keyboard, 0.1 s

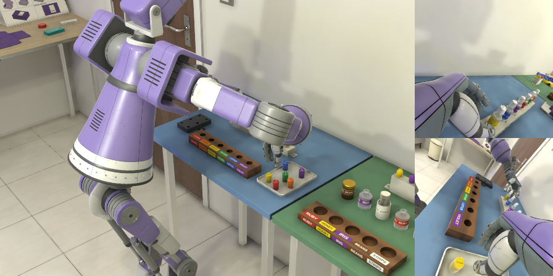R 186 980 1495, 0 100 0, -37 0 93, 26, tips 15 26 124, 23 67 125, 6 67 125, -10 40 66. L 82 985 1889, 24 52 -82, -96 0 -29, 34, tips 14 -23 125, 24 -72 125, 7 -71 125, -10 -41 66. Base. Camera 1868, -2 51 86, 100 3 0

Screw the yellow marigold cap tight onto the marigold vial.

R> a1 s3 q4 x1
